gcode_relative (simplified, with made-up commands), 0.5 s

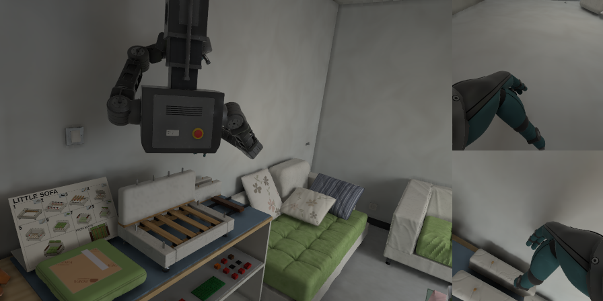R 606 -243 329, -3 2 -100, 83 56 -1, 72, tips 15 3 125, 21 90 126, 4 90 125, -12 91 122. L 530 -138 911, 67 51 -54, -71 65 -27, 96, tips 15 12 123, 21 -106 124, 4 -106 125, -13 -107 122. Base. Camera -1274 211 864, 92 -31 -25, -30 -95 9

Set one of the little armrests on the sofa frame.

T1 G91 G1 X22.5 Y4.0 Z-107.9 A-0.5 B-0.5 C0.1 S71.9
